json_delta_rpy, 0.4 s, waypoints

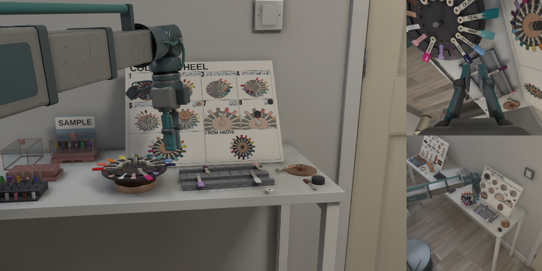R 665 -328 95, -3 -6 -100, 91 -42 0, 13. Base. Camera -156 -327 323, 96 -9 -25, -9 -100 -1

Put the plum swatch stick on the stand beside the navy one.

{"arm": {"position": {"x": 19.8, "y": -65.3, "z": -19.6}, "rotation": {"roll": 2.9, "pitch": -1.2, "yaw": -50.1}}}
